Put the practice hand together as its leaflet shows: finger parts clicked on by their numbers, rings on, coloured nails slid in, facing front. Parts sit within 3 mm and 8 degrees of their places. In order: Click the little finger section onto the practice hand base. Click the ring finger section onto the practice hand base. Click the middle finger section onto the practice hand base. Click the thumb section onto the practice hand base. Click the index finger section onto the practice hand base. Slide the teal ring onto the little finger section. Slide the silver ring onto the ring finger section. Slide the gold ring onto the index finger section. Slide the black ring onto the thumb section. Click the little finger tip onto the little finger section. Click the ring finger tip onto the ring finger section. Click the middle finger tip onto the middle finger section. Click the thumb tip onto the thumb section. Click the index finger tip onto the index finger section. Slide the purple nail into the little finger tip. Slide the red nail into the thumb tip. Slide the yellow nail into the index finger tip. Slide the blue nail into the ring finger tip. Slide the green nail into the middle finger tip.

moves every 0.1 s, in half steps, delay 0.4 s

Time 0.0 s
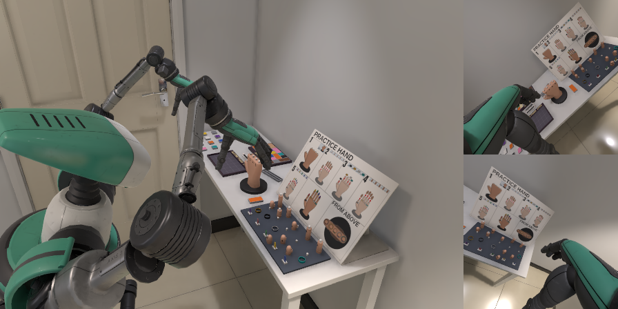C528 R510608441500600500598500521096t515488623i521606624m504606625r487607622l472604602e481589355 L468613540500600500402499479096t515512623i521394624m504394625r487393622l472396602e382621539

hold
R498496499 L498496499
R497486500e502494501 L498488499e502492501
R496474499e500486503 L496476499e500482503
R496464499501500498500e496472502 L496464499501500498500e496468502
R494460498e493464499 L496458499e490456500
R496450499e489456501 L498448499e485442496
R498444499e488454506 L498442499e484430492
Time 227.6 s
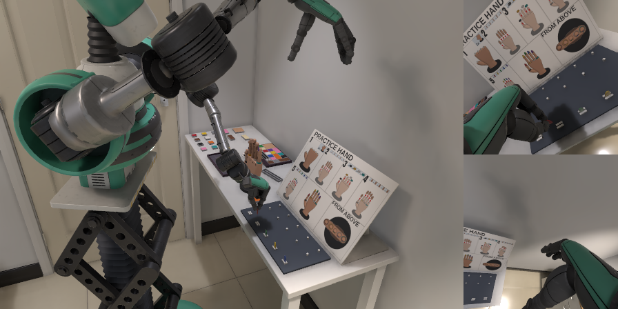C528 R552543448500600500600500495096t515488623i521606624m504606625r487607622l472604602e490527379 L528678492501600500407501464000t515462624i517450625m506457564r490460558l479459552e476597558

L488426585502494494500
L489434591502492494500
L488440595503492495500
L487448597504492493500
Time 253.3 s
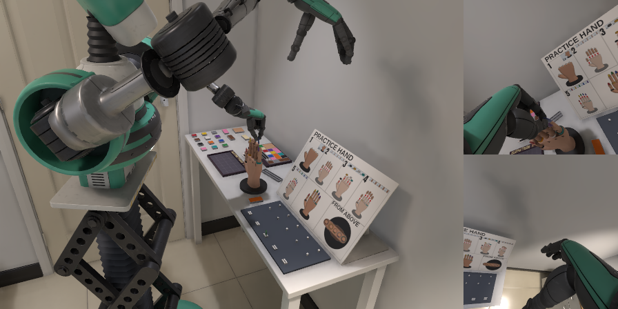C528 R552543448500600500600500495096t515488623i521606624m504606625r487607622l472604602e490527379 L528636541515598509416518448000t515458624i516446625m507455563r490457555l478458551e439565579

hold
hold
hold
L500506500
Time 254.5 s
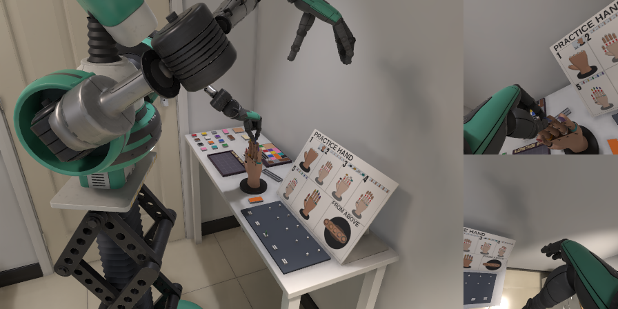C528 R552543448500600500600500495096t515488623i521606624m504606625r487607622l472604602e490527379 L527643550516598510417519447000t515458624i516446625m507455563r490457555l478458551e435564579

L503504502
L503502502
hold
hold
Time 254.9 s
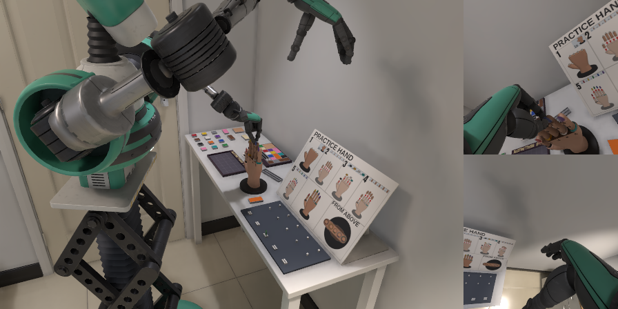C528 R552543448500600500600500495096t515488623i521606624m504606625r487607622l472604602e490527379 L527645551516598510417519447000t515458624i516446625m507455563r490457555l478458551e436564579

Lt502494498i501506498
Lt500498499i500502499
Lt500501500i500499500
Lt500501500
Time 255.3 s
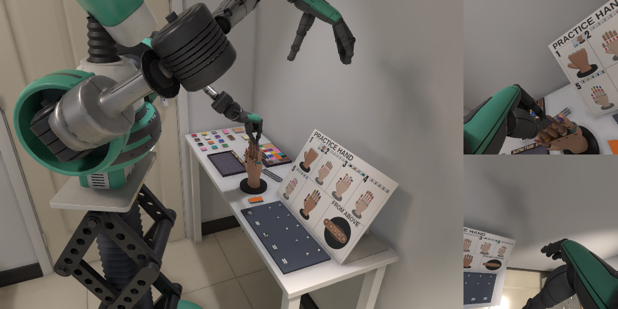C528 R552543448500600500600500495096t515488623i521606624m504606625r487607622l472604602e490527379 L527645551516598510417519447000t515458624i516446625m507455563r490457555l478458551e437565579

Lt500502500i500498500
Lt500502500i499497500
Lt500507500i499493500m500500502r500501501l500501501
Lt501507500i499493500r500501502l501503503
Li500496500m500501507r500502506l500501504
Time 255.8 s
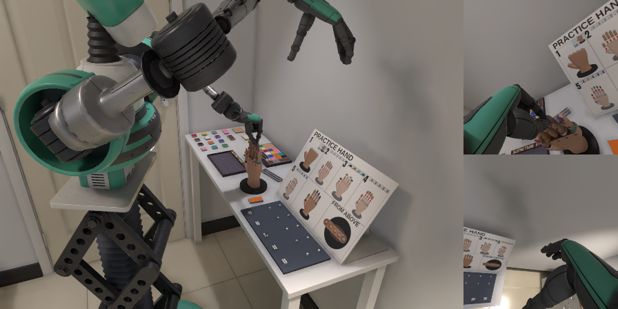C528 R552543448500600500600500495096t515488623i521606624m504606625r487607622l472604602e490527379 L527645551516598510417519447000t514460625i516445625m507455563r490457555l478458551e437565579

Li500499500m500502508r500501504l501501503
Lr500502507l501500506
Lm499499503r500501505
Lm499500502r500501505
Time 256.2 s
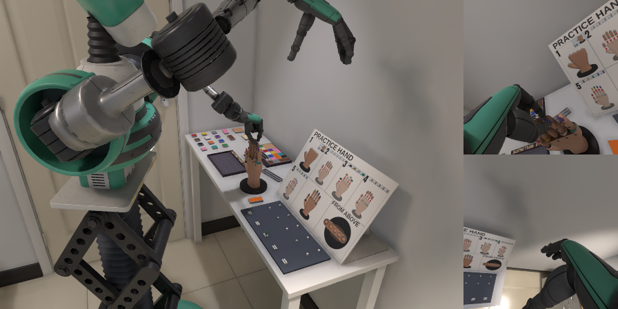C528 R552543448500600500600500495096t515488623i521606624m504606625r487607622l472604602e490527379 L528646551516598510417519447003t514465625i516440625m507455564r490458557l478459551e437565579

Lm500500502r500500502l500500502
Lm500500502
Lm500500502
L500490496
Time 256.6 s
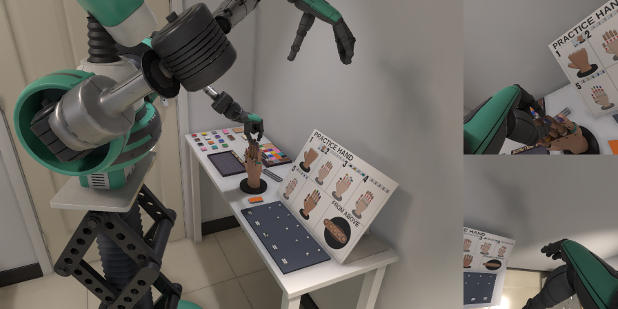C528 R552543448500600500600500495096t515488623i521606624m504606625r487607622l472604602e490527379 L528646551516598510417519447005t515468624i516438625m507457572r490460564l479461558e437565579

L499476490
L502476468499502502500
L506492435498506503500
L510514407496508507500
L511528395497508508500
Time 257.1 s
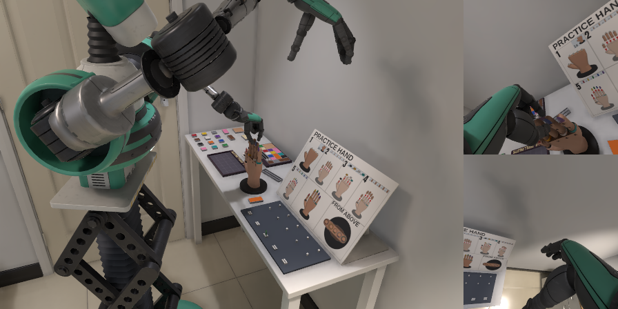C528 R552543448500600500600500495096t515488623i521606624m504606625r487607622l472604602e490527379 L528644550516598510417519447005t515468624i516438625m506457574r490460566l479461560e437565579

L512536393497508508500
L511540395496508507500
L510542399496508507500
L509544401498508506500e584552459
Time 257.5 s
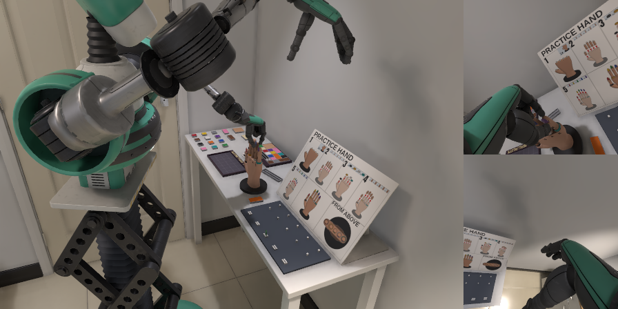C528 R551543448500600500600500495096t515488623i521606624m504606625r487607622l472604602e490527379 L529644537514599507415516450005t515468624i516438625m506457575r490460566l479461560e443568579

L509548401498508506500e582552451
L511552402497508505500e576550445
L509558406496508507500e567552441
L509560408496508507500e560550437
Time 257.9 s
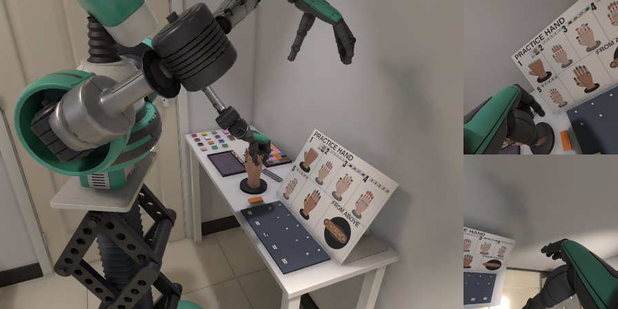C528 R552543448500600500600500495096t515488623i521606624m504606625r487607622l472604602e490527379 L531652516509599505412510454005t515468624i516439625m506457575r490460566l479461560e460578574

L507566412497508508500
L507572416498508506500
L506576428498506503500
L506576442498504503500
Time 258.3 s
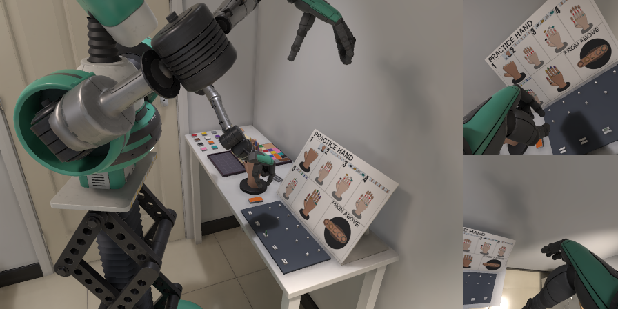C528 R552543448500600500600500495096t515488623i521606624m504606625r487607622l472604602e490527379 L532662499506600503409507459005t515468624i516439625m506457575r490460566l479461560e475589563

L503570462
L501556479e506522468
L500538493
hold
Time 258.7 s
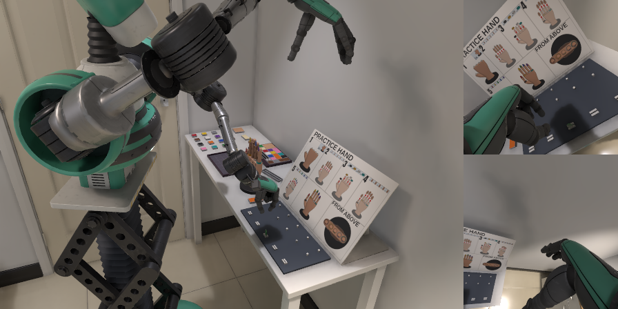C528 R552543448500600500600500495096t515488623i521606624m504606625r487607622l472604602e490527379 L534678480501600501407502463005t515468624i516439625m506457575r490460566l479461560e484599550

hold
hold
hold
L500500500500502500500
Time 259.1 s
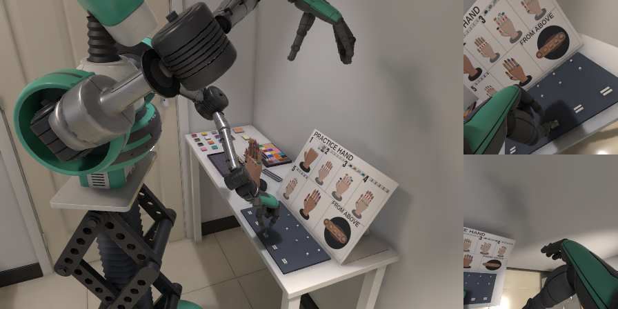C528 R552543448500600500600500495096t515488623i521606624m504606625r487607622l472604602e490527379 L534688476500600501407501464005t515468624i516439625m506457575r490460566l479461560e486605542

L500504500
L498510499
L497516498499500502500
L497518498
L500514500
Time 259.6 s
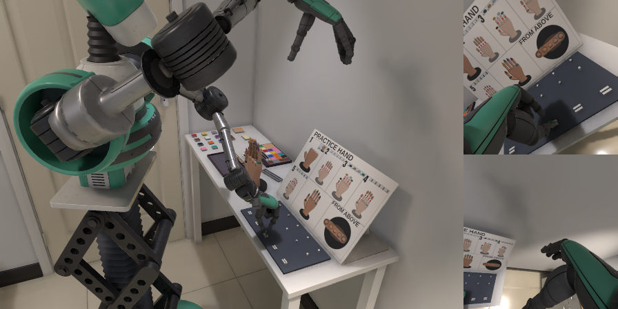C528 R552543448500600500600500495096t515488623i521606624m504606625r487607622l472604602e490527379 L534688476500600501406501465005t515468624i516439625m506457575r490460566l479461560e486605542

L500508500
L500504500
hold
hold
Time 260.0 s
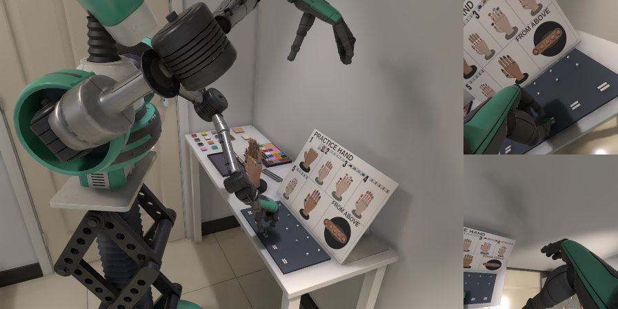C528 R552543448500600500600500495096t515488623i521606624m504606625r487607622l472604602e490527379 L534691476500600501406500465005t515468624i516439625m506457575r490460566l479461560e486606541

Lt500497500i500502500
Lt500495500i500504500
Lt500495500i500505500
Lt500495500i501505500
Lt500495500i501505500
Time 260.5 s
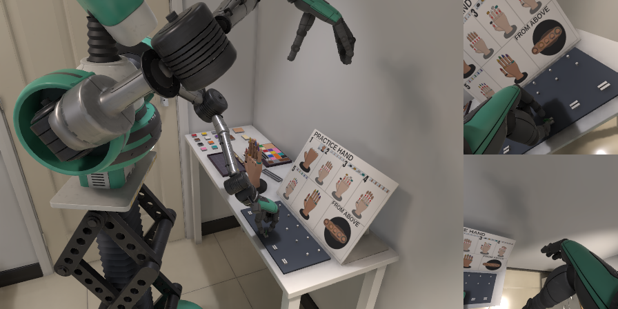C528 R552543448500600500600500495096t515488623i521606624m504606625r487607622l472604602e490527379 L534692476500600501406500465005t515468624i516439625m506457575r490460566l479461560e485607541

Lt500495500i501505500
Lt499495500i500505500
L500496500t500496498i500504498m500500499
L500490500t501492497i501508497m500500497r500500497l500500498
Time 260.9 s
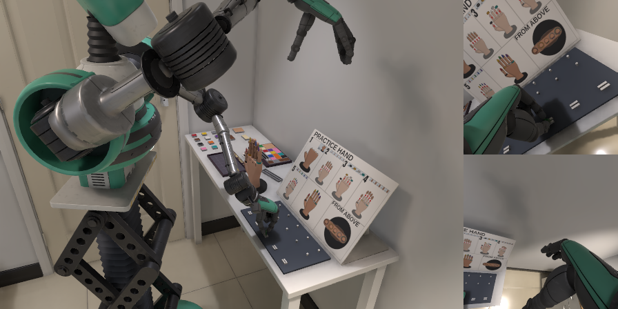C528 R552543448500600500600500495096t515488623i521606624m504606625r487607622l472604602e490527379 L534692476500600501406500465000t515462625i516444626m506457575r490460566l479461560e485607541

L500484500t501491496i501508496l501500497
L500480500t501491497i502509497m500500497r500500497
L499486502m500500497r500500497l501499497
Lm500500497r500500497
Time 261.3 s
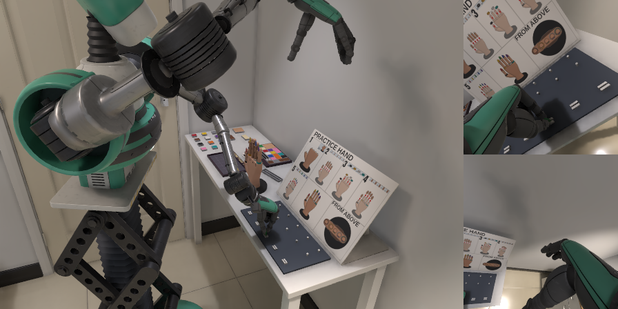C528 R552543448500600500600500495096t515488623i521606624m504606625r487607622l472604602e490527379 L534692476500600501406500465000t515460625i516446626m506456574r490460566l479461560e485607541

L500498500i501509497m500500497l500500498
Lm500500497r500500497l500500498
hold
L500488500m500500497r500499497l500499498
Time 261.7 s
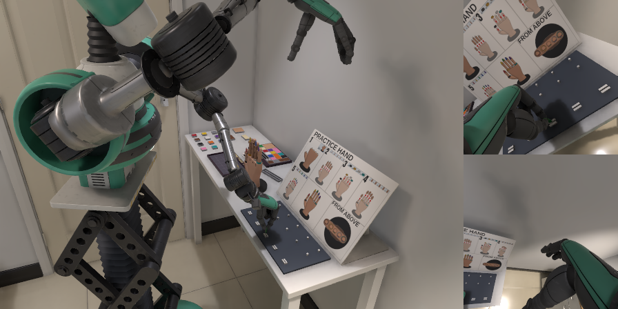C528 R552543448500600500600500495096t515488623i521606624m504606625r487607622l472604602e490527379 L534689476500600501406500465000t515459624i517447626m506456570r490460562l479460556e485606542

L500470500
L501442503m500500497l500499498e507476519
L498418511500498500500e505464529
L495404526501498498500m500499498r500499499e497456541
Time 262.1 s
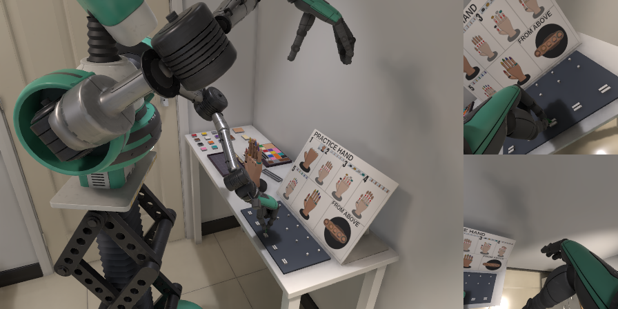C528 R552543448500600500600500495096t515488623i521606624m504606625r487607622l472604602e490527379 L534689476500600501406500465000t515459624i517447626m506456567r490460559l479460554e485606542

L493402543500496496500e485452552
L491408561502494497500
L490416574502494497500r500499499l500499499
L489424583502494497500
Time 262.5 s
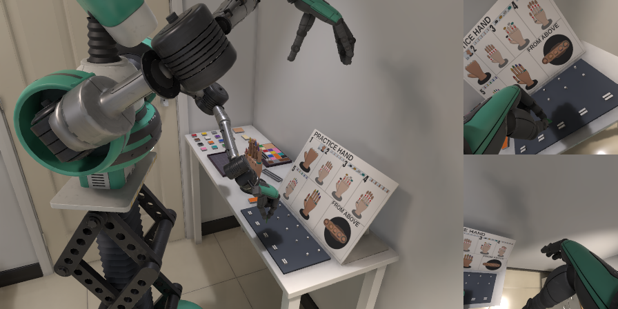C528 R552543448500600500600500495096t515488623i521606624m504606625r487607622l472604602e490527379 L534676477500600500407500464000t515459624i517447626m506456564r490459557l478459552e486602546

L487432589502492494500
L487438594502492494500
L485444597503492495500
L485448600504492493500
